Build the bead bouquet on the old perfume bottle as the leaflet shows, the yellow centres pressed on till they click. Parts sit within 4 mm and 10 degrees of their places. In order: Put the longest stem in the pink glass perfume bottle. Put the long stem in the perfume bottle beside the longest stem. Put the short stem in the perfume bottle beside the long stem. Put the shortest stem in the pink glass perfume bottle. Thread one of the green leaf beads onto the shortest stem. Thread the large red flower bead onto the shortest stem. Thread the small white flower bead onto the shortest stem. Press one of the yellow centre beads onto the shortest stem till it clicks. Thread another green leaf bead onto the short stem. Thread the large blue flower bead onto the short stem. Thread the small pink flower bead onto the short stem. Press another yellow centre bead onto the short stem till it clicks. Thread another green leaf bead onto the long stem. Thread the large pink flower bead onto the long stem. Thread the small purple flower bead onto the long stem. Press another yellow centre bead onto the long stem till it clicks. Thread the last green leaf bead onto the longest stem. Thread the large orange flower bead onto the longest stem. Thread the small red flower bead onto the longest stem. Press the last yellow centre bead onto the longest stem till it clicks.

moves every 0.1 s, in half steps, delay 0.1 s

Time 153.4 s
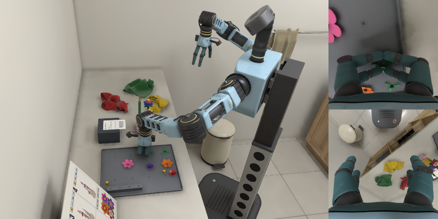C536 R563666602500600500447500415112t519434631i519566631m481566631r481434631e604645657 L492752505500600500512500599000t519507608i519494607m481491608r481509608e538664453

L469424524500506500500t500498499i500503498m500504497r500496497
L448412540500512500500t500497499m500505497r500495497
L433410548500518500500t500497499i500504498e460508540
L425408555500524500500t500497498i500504497m500506496r500494496
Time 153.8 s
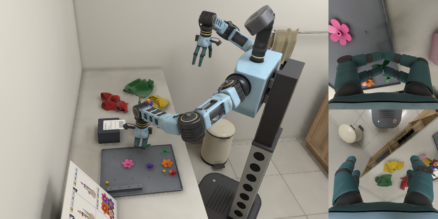C536 R564666602500600500447500415112t519434631i519566631m481566631r481434631e604645657 L485739510500600500516500599000t519506608i519494607m481491608r481509608e535665457

L425408560499526502500m500506496
L431408564499526502500
L438408569499526502500
L447408577500526500500
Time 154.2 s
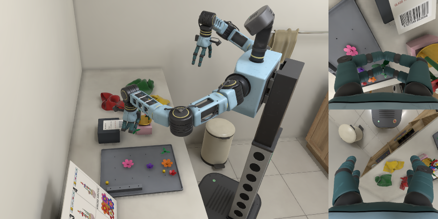C536 R563666602500600500447500415112t519434631i519566631m481566631r481434631e604645657 L471722521500600500532500595000t519506608i519494607m481491608r481509608e525666469

L461410585499526502500
L480412593499526502500
L501416598499526502500
L527424601499524502500
